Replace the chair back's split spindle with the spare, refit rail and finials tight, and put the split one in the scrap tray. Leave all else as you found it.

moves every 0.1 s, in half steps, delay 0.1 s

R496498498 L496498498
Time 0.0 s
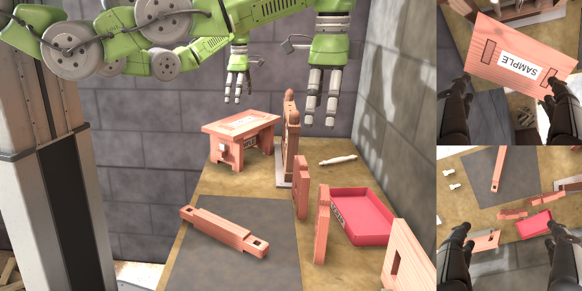C523 R553546407500600500536500593126t518426647i518574647m482574647r482426647e478500405 L519572543500600500464500407126t518574647i518426647m482426647r482574647e456537506

R496492498 L496492498
R496480498e502480500 L498478500e502482500
R496462500e502466500 L498462500e504466502
R496448500e502454500 L496450500e502454500
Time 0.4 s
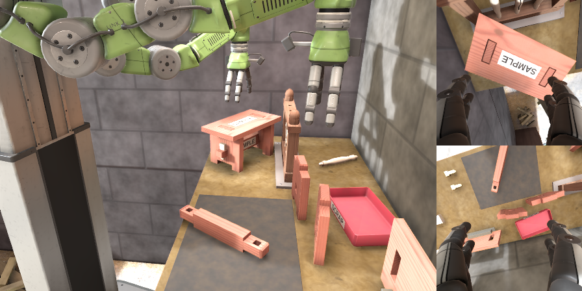C523 R554542407500600500536500593126t518426647i518574647m482574647r482426647e478496405 L519568543500600500464500407126t518574647i518426647m482426647r482574647e456533506

R494448500e502452500 L496448498e502452500
R494452498e502452500 L496452498e502454500
R496464498e502462500 L498462498e502462500
R496480498e500474500 L498478498e502478500
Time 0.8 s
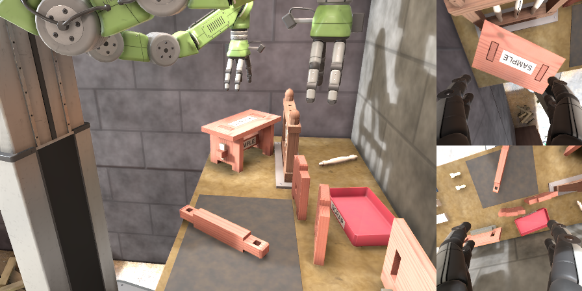C523 R553532407500600500536500593126t518426647i518574647m482574647r482426647e478486405 L519558542500600500464500407126t518574647i518426647m482426647r482574647e456523506

Re502492500
Re500498500 Le502500500
hold
hold
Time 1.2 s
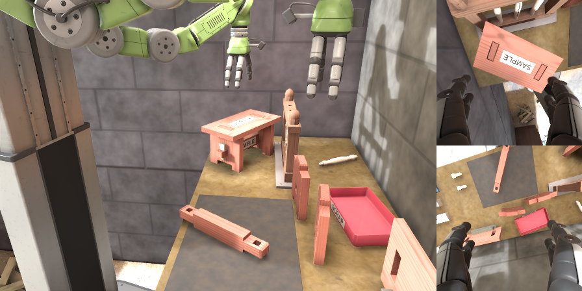C523 R553532407500600500536500593126t518426647i518574647m482574647r482426647e477485405 L519558542500600500464500407126t518574647i518426647m482426647r482574647e456522506

R488500497500502500500t500501500i500499500m500499500r500501500 L511496486500518498500t500499500i500501500m500501500r500499500
R478504497500504498500t500507500i500494500m500494500r500506500 L527494471500538498500t500493500i500507500m500507500r500493500
R468508495500506498500t500512500i500488500m500488500r500512500 L548492452498560498500t500488500i500512500m500512500r500488500
R462512494498506498500t500511500i500489500m500489500r500511500 L561490441498578498500t500489500i500512500m500512500r500488500
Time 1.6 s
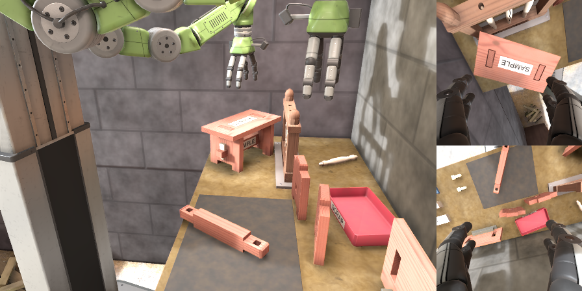C523 R550533407501600500538500592119t518433647i518567647m482567647r482433647e474488405 L525557537500600500442500418119t518567647i518433647m482433647r482567647e459522506

R454516494498508500500t500509499i500489499m500489499r500511499 L571488433498588496500t500491500i500511500m500511500r500489500
R448518494498510500500t500506500i500489500m500489500r500511500 L573488431498592496500t500494500i500511500m500511500r500489500
R442518493498512498500t500505500i500489500m500489500r500511500 L573488431500592494500t500495500i500511500m500511500r500489500
R440520493498512498500t500505500i500495500m500495500r500505500 L573488431500592494500t500495500i500504500m500504500r500496500
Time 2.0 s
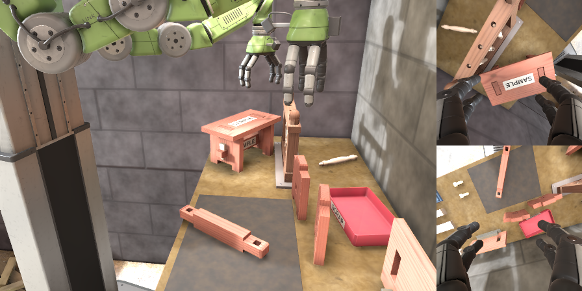C523 R539537405503600498545501589093t518443647i518552647m482552647r482448647e465496405 L542555522502600498403501478093t518557647i518448647m482448647r482552647e469518504

R438522493498512500500t500507500i500496500m500496500r500504500 L571488429498592494500t500493500i500504500m500504500r500496500
R440520491498512500500t500508500i500497500m500497500r500503500 L567486429498590494500t500492500i500503500m500503500r500497500
R440520493498512498500t500507501i500482499m500482499r500518499 L561488429500590492500t500493500i500517499m500517499r500483499
R440520493498512498500t500498500i500499500m500499500r500501500 L553488428500592492500t500502500i500501500m500501500r500499500e541476478
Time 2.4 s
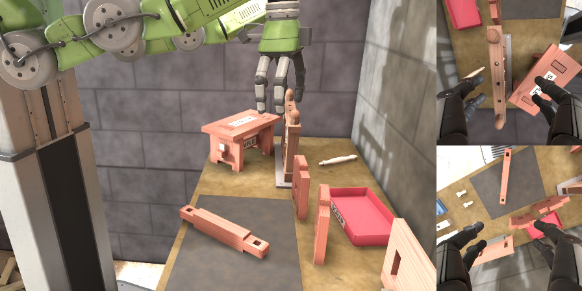C523 R529541404504600496552501585080t518451647i518547647m482547647r482453647e453504404 L555553509503600497406504534080t518549647i518453647m482453647r482547647e480513501

R440522493498512500500t500501500i500501500m500501500r500499500 L543488426500592492500t500499500i500499500m500499500r500501500e533476475
R440522493498512500500 L533486423500592490500e527478473
R440522493498512498500e452538498 L519486421500592490500e513480471
R440520493498512498500e454544498 L508486418502592492500e505486470
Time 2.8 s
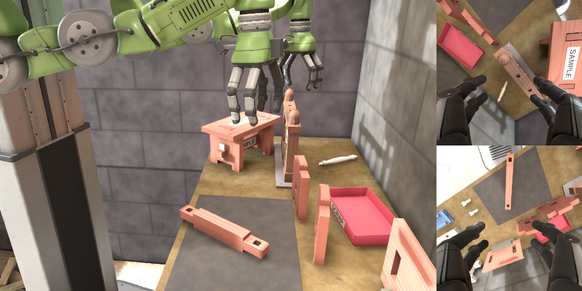C523 R517545403506600495559501581080t518452647i518547647m482547647r482453647e441511404 L563551493505600495447507585080t518548647i518452647m482452647r482548647e485508496

R440522493498512498500 L492486414502590492500
R440520493500512498500 L480486411502590492500
R440520493500512498500 L464486412502592490500e475508469
R440522491498512500500 L452492414502592490500e471526471
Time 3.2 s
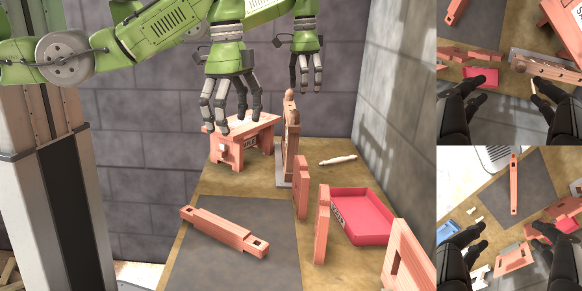C523 R506550402508599494566500575080t518452647i518548647m482548647r482452647e430519404 L560549475506600493511506599080t518548647i518452647m482452647r482548647e482507489

R440522493498512500500e476514499 L445500420504590490500e469540475
R442520493498512498500e476506499 L441506425504590492500e467538477
R442522493498510496500e472506499 L437516431504592492500e463540480
R444522494498510496500e468508499 L435522435504592492500e457542486
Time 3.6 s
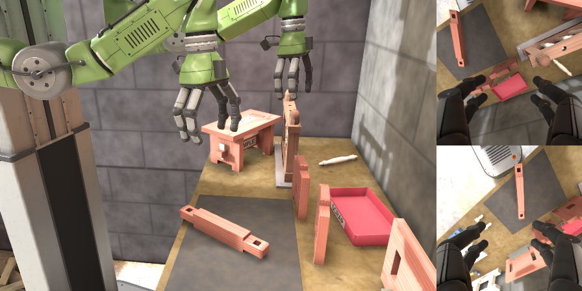C523 R494554400508599492572500570080t518452647i518548647m482548647r482452647e419524403 L548550459508599492569500572080t518548647i518452647m482452647r482548647e474515484

R450518496500510496500e472506499 L430530443504590490500e452540492
R456514496500508496500e476504499 L430532451504586490500e450540496
R466512499498506496500e478504499 L440530463504570492500e458532500
R474508499498504498500 L455522476504550496500
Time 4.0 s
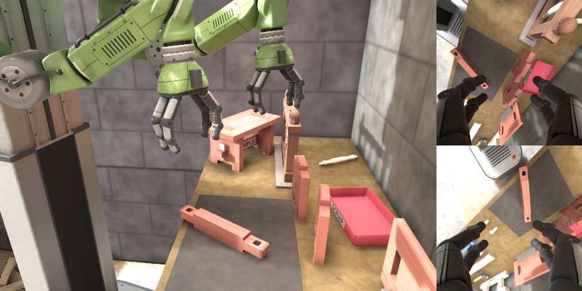C523 R485558399510599490576499565080t518452647i518548647m482548647r482452647e409527403 L534557448510599491598492517080t518548647i518452647m482452647r482548647e463524483

R486504499 L476514489502526498500
L492504496500510500500
hold
hold
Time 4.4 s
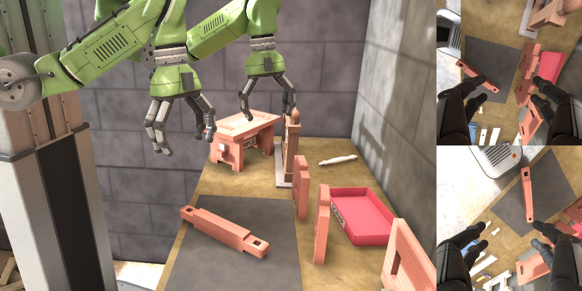C523 R484558399510599490576499565080t518452647i518548647m482548647r482452647e407527403 L532558447509599490599491509080t518548647i518452647m482452647r482548647e461524484

hold
hold
R494498502 L496498502
R494498502 L494496502
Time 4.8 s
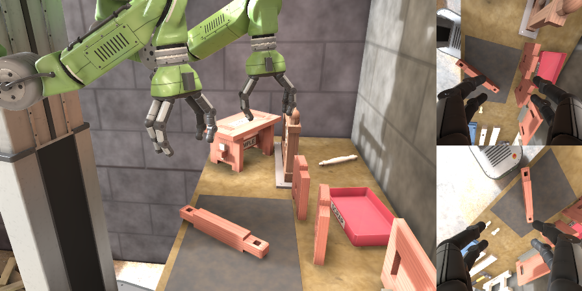C523 R484558399510599490576499565080t518452647i518548647m482548647r482452647e407527403 L532558447509599490599492509080t518548647i518452647m482452647r482548647e461524484

hold
hold
hold
B501501502
B506504511
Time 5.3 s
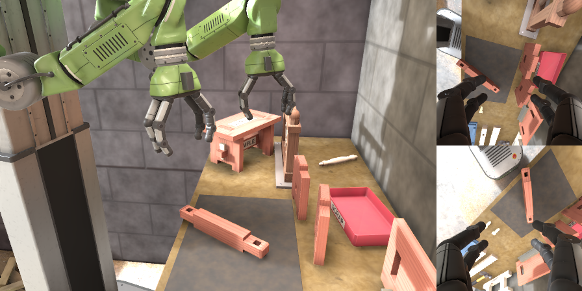C523 R484558399510599490576499565080t518452647i518548647m482548647r482452647e407527403 L531558447509599490599492509080t518548647i518452647m482452647r482548647e461524484

B513509524
B520515539
B526520551
B532525561
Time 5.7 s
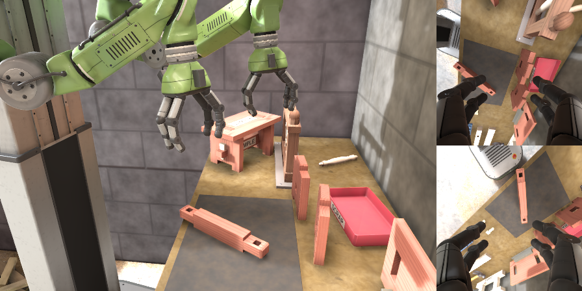C523 R494558407511599491571498571080t518452647i518548647m482548647r482452647e421527407 L537557459511599491598491517080t518548647i518452647m482452647r482548647e467524492

B536528569
B539530575
B540531578
B540532579
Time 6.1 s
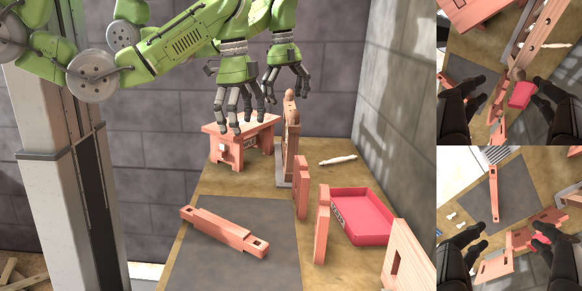C523 R521558434512599493555499583080t518452647i518548647m482548647r482452647e450527419 L554558493512599493593492536080t518548647i518452647m482452647r482548647e476524512

B538532577
B536529572
B533526565
B528522555
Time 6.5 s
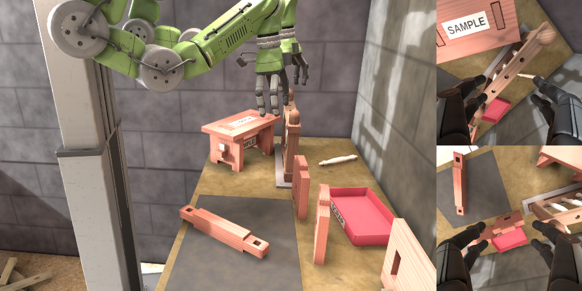C523 R542558468513599496536499593080t518452647i518548647m482548647r482452647e475527436 L561558533513599496583492556080t518548647i518452647m482452647r482548647e481524533

B523517544
B516511531
B509506517
hold
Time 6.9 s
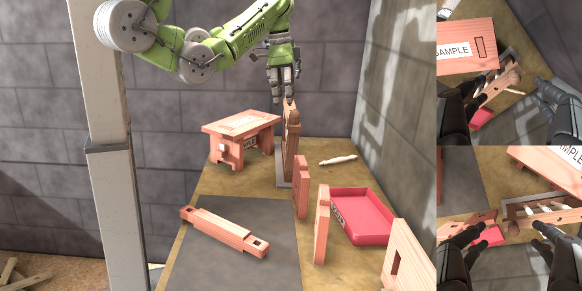C523 R550558488514599497525499597080t518452647i518548647m482548647r482452647e485527446 L561558555513599497576492565080t518548647i518452647m482452647r482548647e482524543

hold
hold
hold
hold
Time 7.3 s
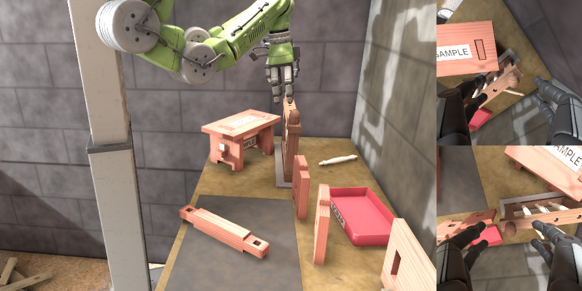C523 R549558487514599498525499597080t518452647i518548647m482548647r482452647e485527446 L560557554513599498576491565080t518548647i518452647m482452647r482548647e482524543

hold
hold
hold
hold
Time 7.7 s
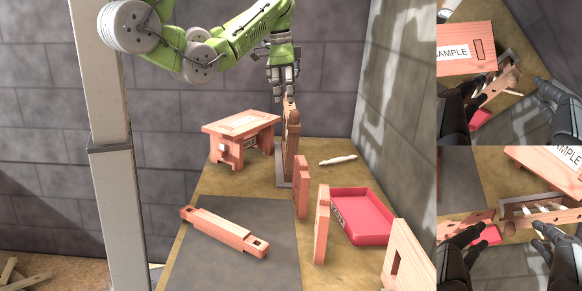C523 R550558488514599498525499597080t518452647i518548647m482548647r482452647e485527446 L561558555513599497575492565080t518548647i518452647m482452647r482548647e482524543

hold
R500500497502508501500t500502500i500498500m500498500r500502500 L498500499503516500500t500498500i500502500m500502500r500498500e503502500
R502502497502518501500t500508500i500492500m500492500r500508500e508512506 L500502500504536501500t500492500i500508500m500508500r500492500e507506501
R507502495503530502500t500511500i500488500m500488500r500512500 L500504500506558502500t500489500i500512500m500512500r500488500
